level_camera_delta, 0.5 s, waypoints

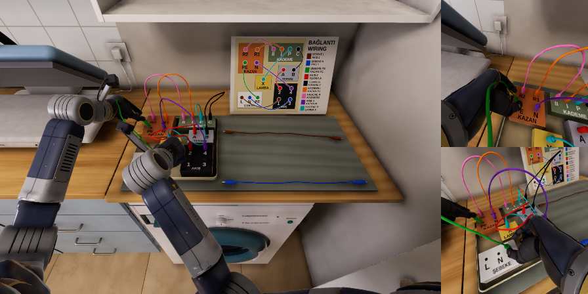R -183 469 396, -52 76 40, 64 4 77, 12, tips 15 28 124, 15 66 125, 6 44 74, -10 41 66, -21 39 59. L -275 435 536, 53 79 32, 50 2 -86, 12, tips 15 -28 124, 15 -66 126, 6 -44 74, -10 -40 66, -21 -39 60. Base. Head 0 48. Camera 1454, 0 75 67, 100 0 0

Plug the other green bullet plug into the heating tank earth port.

R509466492500500500499t500500500i500500500m500500501r500500500l500500500 L500500500500500500501t500500500i500499500m500500500r500500500l500500500 B500500500
